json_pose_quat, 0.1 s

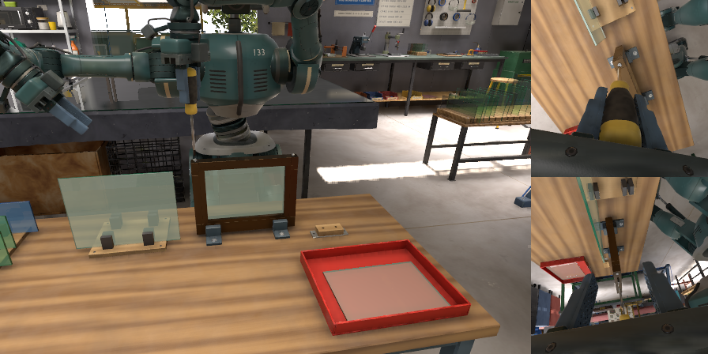R 391 -377 1077, -9 65 -76, -99 -14 0, 53. L 391 -141 1130, 0 -1 -100, -81 59 -1, 29. Base. Camera 1179 -112 1279, -90 17 -41, 18 98 1
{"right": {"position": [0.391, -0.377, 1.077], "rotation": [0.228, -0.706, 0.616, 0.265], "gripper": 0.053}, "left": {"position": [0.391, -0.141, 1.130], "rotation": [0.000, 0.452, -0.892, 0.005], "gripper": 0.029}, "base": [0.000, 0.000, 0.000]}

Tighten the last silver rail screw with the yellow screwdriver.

{"left": {"position": [0.391, -0.141, 1.126], "rotation": [0.000, 0.451, -0.892, 0.005], "gripper": 0.001}}
